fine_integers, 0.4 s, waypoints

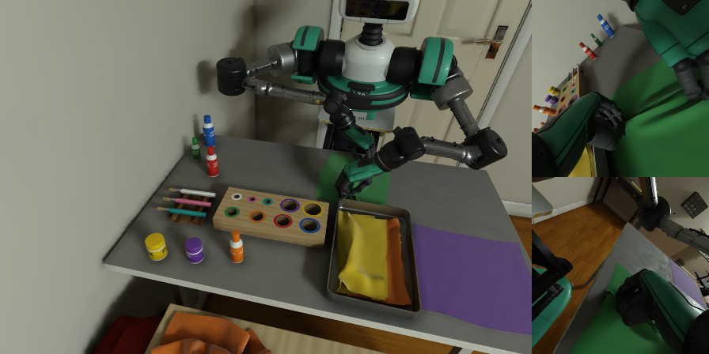R 309 39 14, 0 0 -100, -2 100 0, 0, tips 17 49 117, 20 62 123, 4 61 122, -12 66 122, -28 68 110. L 479 43 13, 0 0 -100, -2 100 0, 0, tips 17 -48 117, 20 -61 123, 4 -63 123, -13 -66 121, -28 -68 110. Base. Camera 1244 29 630, -75 -24 -61, -32 95 1
30898,3942,1381,373,-31405,-18,0,1748,4939,11655,2036,6158,12319,439,6089,12203,-1234,6567,12204,-2799,6757,10954,47875,4323,1294,-371,31403,5,0,1654,-4767,11706,2037,-6088,12295,376,-6267,12273,-1257,-6569,12130,-2773,-6800,10960,0,0,0

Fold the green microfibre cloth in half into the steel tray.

30838,3934,1106,388,-31394,-1,62,1586,4189,12181,2036,5697,12369,436,6015,12442,-1233,5806,12205,-2742,5990,10954,47906,4325,1006,-369,31417,-4,0,1582,-4251,12140,2086,-5618,12377,370,-6039,12408,-1257,-5911,12131,-2781,-6127,10961,-11,-7,-2
